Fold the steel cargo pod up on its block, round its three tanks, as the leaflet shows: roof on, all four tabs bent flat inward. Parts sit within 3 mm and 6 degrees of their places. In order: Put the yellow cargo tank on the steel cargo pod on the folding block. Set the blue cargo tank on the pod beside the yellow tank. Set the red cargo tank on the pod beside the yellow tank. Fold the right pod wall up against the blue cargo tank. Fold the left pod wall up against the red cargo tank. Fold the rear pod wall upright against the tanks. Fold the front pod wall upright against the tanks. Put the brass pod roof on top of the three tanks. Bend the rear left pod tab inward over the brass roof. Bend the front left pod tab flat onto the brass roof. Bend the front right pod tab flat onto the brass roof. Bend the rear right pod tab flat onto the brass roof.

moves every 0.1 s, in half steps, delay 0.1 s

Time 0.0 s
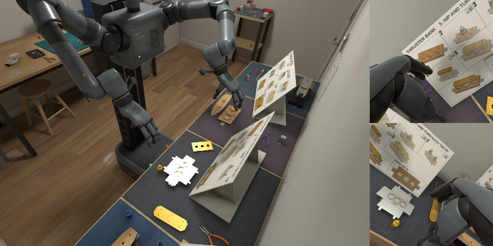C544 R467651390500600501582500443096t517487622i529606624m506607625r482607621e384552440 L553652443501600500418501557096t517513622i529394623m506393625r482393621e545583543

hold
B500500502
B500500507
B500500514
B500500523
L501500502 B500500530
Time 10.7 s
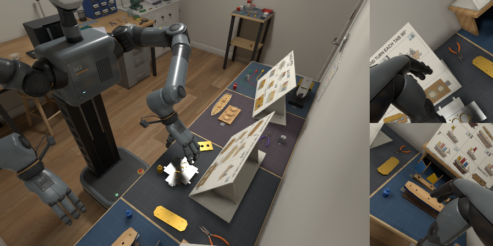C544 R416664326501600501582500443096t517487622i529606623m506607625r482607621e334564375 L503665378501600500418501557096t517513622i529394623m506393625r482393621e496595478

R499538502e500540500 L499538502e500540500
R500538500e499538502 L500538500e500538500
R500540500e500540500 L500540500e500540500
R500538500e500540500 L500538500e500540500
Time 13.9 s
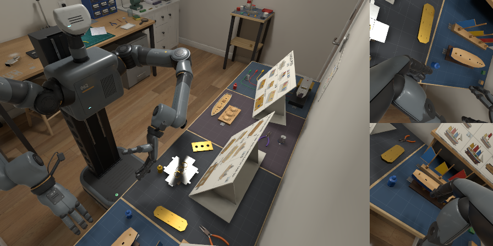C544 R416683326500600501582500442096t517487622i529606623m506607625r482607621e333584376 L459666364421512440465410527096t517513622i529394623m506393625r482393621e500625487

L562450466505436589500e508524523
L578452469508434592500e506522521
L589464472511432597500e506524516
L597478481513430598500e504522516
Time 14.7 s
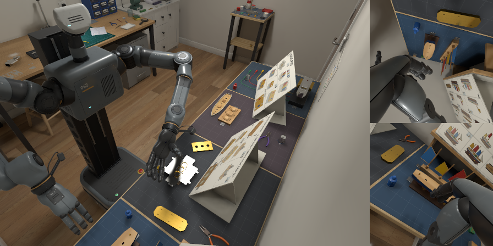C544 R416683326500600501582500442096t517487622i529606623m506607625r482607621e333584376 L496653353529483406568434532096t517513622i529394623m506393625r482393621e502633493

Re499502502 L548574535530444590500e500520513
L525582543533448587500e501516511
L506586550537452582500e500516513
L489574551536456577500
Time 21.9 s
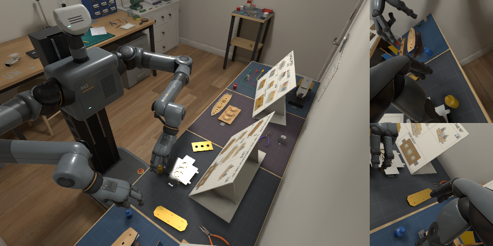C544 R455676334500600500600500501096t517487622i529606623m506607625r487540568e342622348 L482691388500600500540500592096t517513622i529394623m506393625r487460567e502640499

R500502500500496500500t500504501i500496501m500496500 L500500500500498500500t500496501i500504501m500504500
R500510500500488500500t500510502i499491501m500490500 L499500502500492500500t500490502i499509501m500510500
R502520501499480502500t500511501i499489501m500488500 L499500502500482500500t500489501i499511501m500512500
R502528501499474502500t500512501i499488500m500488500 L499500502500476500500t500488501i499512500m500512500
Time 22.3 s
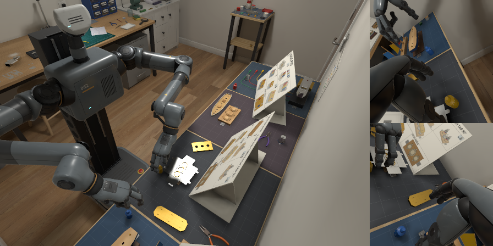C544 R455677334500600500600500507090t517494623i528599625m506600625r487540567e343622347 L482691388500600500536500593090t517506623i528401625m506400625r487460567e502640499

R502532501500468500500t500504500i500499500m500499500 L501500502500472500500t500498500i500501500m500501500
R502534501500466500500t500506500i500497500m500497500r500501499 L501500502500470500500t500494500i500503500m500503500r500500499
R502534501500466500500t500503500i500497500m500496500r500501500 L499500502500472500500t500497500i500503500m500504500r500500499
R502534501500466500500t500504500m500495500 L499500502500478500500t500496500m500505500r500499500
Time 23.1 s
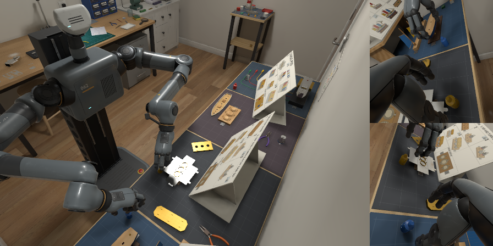C544 R456690335500600500587500550067t517506624i527590625m506590625r487541566e351632344 L482691389500600500507500600067t517494624i527410625m506410625r487460566e502641502

Rt500499500i500501500m500499500r500500501 Lt500501500m500501500r500500501
Rt500499500i500499500m500499500
hold
R499506502t500504500i500496500m500496500 L498510501t500496500i500504500m500504500
R496522507t500510500i499491500m500490500 L490530499t500490500i499509500m500510500
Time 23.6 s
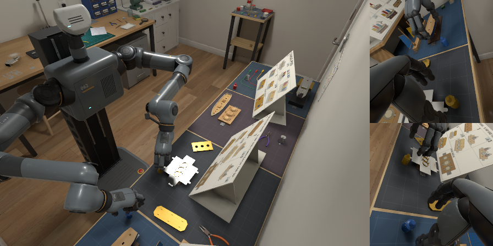C544 R456691335500600500586500551066t517506624i527588625m506588625r487541567e352633344 L482691389500600500507500600066t517494624i527412625m506412625r487460567e502641502

R494538513t500511500i499488500m500488500 L484550499t500489500i499511500m500512500
R494546513t500510500i499489500m500488500 L486558498t500490500i499512500m500512500
R495548511t500510500i499488500m500488500e498508499 L492556498t500490500i499512500m500512500
R496546505t500509500i499488500m500488500e502508501 L498552499t500491500i499513500m500512500
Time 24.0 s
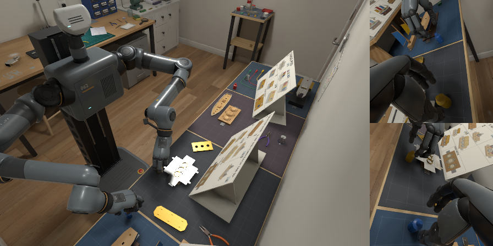C544 R455698337499600500586500551043t517516624i526577625m506576625r487541567e351634344 L480700389500600500507500600044t517484624i526423625m506424625r487460567e501646501

R499544504t500510500i499487500m500488500 L499540502t500490500i499513500m500512500
R499540502t500511500i499494500m500494500 L499522502t500490500i499506500m500506500
R500528500t500504500i500497500 Lt500493500
R500514500t500502499i500498499m500498499r500500499 Lt500497499i500503499m500502499r500500499
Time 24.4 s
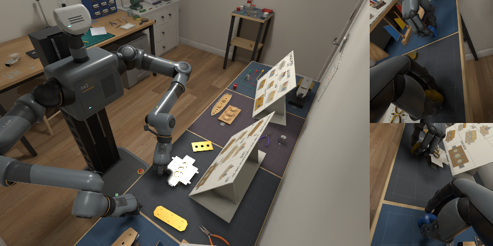C544 R454707338499600500586500551019t517527624i525563625m506563625r487541567e352637344 L480708388500600500507500600019t517473624i525438625m506437625r487460567e500650501

Rt501506497i500495498m500495497r500500497 Lt501495498i499506498m500505498r500500497
Rt501510497i499494498m500494497 L500500500t501491496i499508497m500507497
Rr500500497 Lm500505498r500500497
Rt501510498i500494499m500494499r500500497 Lt501488497i499507498m500506498r500500497
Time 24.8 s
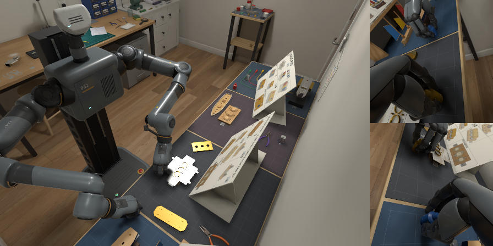C544 R454709338500600500586500551017t517529623i525561624m506562624r487541564e352638344 L480708389500600500507500600017t517472623i525439624m506439624r487460564e500651501

Rr500500497 Lr500500497
Rr500500497 Lr500500497
Rr500500497 Lr500500497
hold
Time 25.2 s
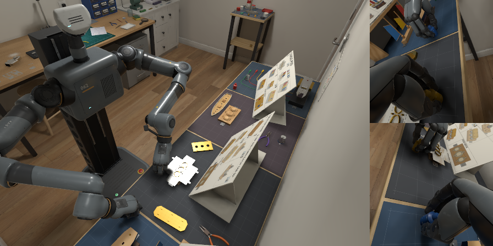C544 R454709338500600500586500551016t517528623i525561625m506561625r487541561e352638344 L479708389500600500507500600016t517472623i525439624m506439624r487460561e500651501

Rt501511497m500495498r500501497 Lr500499497
R500490500 L500490500
R500466500 L500468500
R500442500498502499500r500501499 L502444501500498500500r500499499
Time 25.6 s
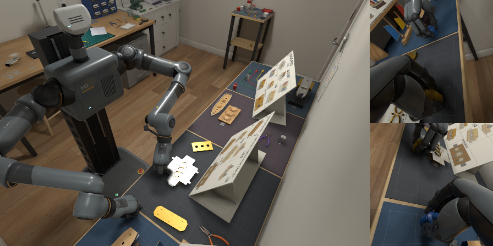C544 R454709338500600500586500551016t517528623i525561625m506561625r487541558e352638344 L479708389500600500507500600016t517472623i525439624m506439624r487459558e501650501

R502430501498512499500 L507430504500492500500e507460504
R504434501500522500500 L514430508500484500500
R507450498502530499500 L526448510502474501500
R509468498502534499500 L534468512502468501500
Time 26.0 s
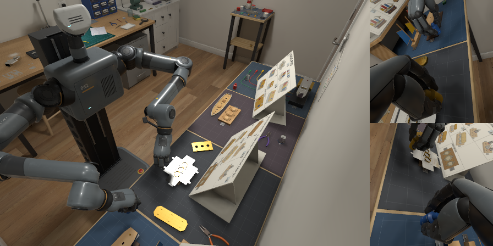C544 R455695338500600499590501543016t517528623i525561625m506561625r486542557e349632345 L481694389500600500501500600016t517472623i525439624m506439624r487458557e502643502

R509480498500536500500 L536482513500466500500
R509484498500536500500 L533490514500464500500
R509486498500538500500 L535494515500464500500
R508488500500538500500 L536494513501464498500
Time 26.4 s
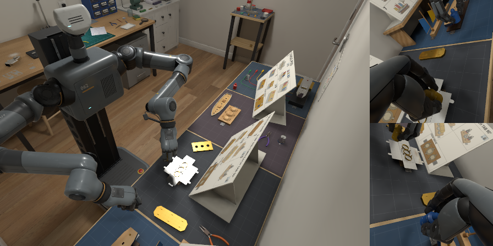C544 R457690337499600500598501518016t517528623i525561625m506561625r486542557e346628346 L489689392499600500476500597016t517472623i525439624m506439624r487458557e502642505

R509490498499536498500 L536494513501464498500
R507492498499536498500 L533494514500464500500
R507492498500536500500e502494501 L533496514502466501500e499496502
R509490498500538500500 L535494515502466501500e501492498
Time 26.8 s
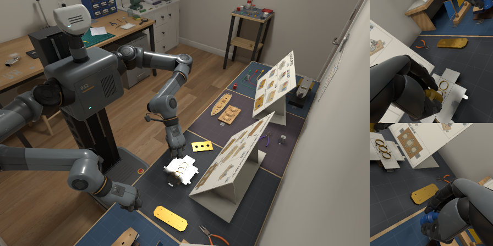C544 R458688337500600500600500491016t517528623i525561625m506561625r486542557e345627346 L496688395500600500451500587016t517472623i525439624m506439624r487458557e502642507

R511490499501538498500 L538494513501464498500e501494498
R508492500501536498500 L536496513501464498500
R507492498500536500500 L531494513500466500500
R507492498500534500500 L530494513500468500500
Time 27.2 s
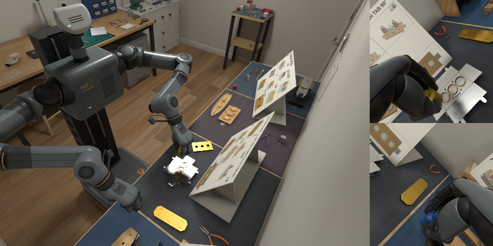C544 R460686336500600500593500464016t517528623i525561625m506561625r486542557e347628345 L504687398500600500429500571016t517472623i525439624m506439624r487458557e502641506

R506494500500528500500 L524496509502474501500
R504496499498518499500 L517496505500484500500
L508498502501494498500
R500498500500502500500 L501500502
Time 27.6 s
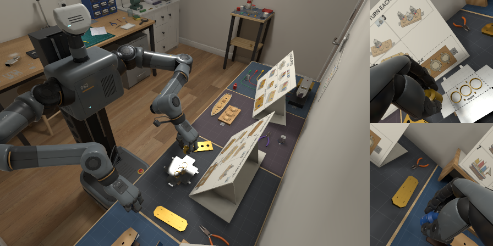C544 R462684336500600500584500445016t517528623i525561625m506561625r486542557e349630345 L509686400499600500417499556016t517472623i525439624m506439624r487458557e502641505

hold
L500500500500500500500
L496504493
L487514473
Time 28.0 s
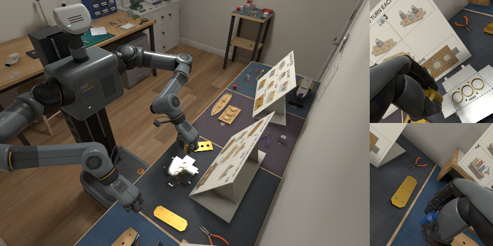C544 R462684336500600500583500444016t517528623i525561625m506561625r486542557e350630345 L510686400500600500417500556016t517472623i525439624m506439624r487458557e502642505

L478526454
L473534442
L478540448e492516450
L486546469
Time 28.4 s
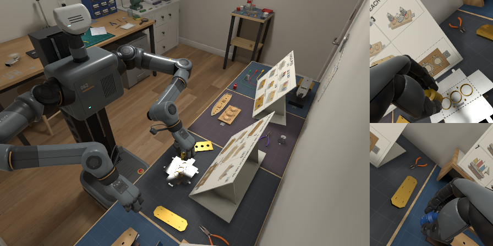C544 R462684336500600500583500444016t517528623i525561625m506561625r486542557e350630345 L506691392500600500417500556016t517472623i525439624m506439624r487458557e501645496

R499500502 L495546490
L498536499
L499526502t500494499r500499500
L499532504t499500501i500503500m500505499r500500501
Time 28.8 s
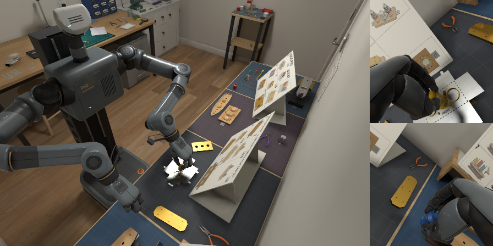C544 R461684336500600500583500444016t517528623i525561625m506561625r486542557e350630345 L504698387500600500417501556010t518467622i525442624m506439624r487458557e500648491

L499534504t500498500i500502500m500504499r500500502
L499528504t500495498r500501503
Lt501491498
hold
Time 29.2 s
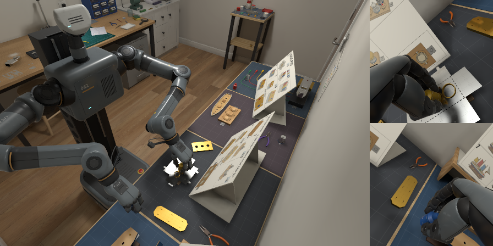C544 R462685336500600500583500444016t517528623i525561625m506561625r486542557e350630345 L504703387500600500417500556017t517473624i525441625m506438625r487458559e499650492

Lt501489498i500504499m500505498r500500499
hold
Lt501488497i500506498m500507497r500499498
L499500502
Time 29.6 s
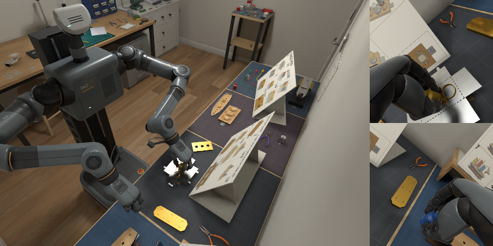C544 R462684336500600500583500444016t517528623i525561625m506561625r486542557e350630345 L504703387500600500417500556016t517472624i525441625m506438625r487458559e499650492

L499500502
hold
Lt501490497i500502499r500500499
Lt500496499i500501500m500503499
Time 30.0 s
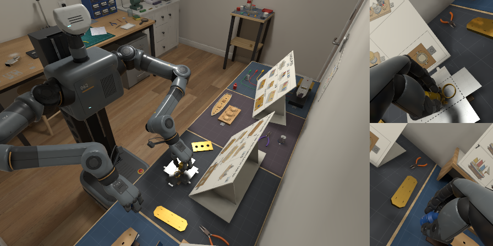C544 R461684336500600500583500444016t517528623i525561625m506561625r486542557e350630345 L504703387500600500417500556014t517471624i524443624m506438625r487458558e499650492

Lt500501500i500499500m500499500r500500501
Lt500501500i500499500r500500501
Lt500502500i500498500m500498500
Lt500502500i500498500m500498500
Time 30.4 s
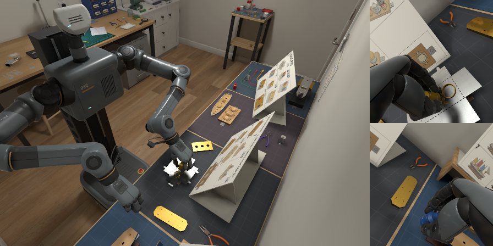C544 R461684336500600500583500444016t517528623i525561625m506561625r486542557e350630345 L504703387500600500417500556017t517473624i525442624m506436625r487458558e499650492

Lt500505500i501495500m500495500
Lt500509500i501485500m500491500r500501504
Lt500513500i502481500m500486499r500502506
Lt499516500i502480501m500484500r500502507
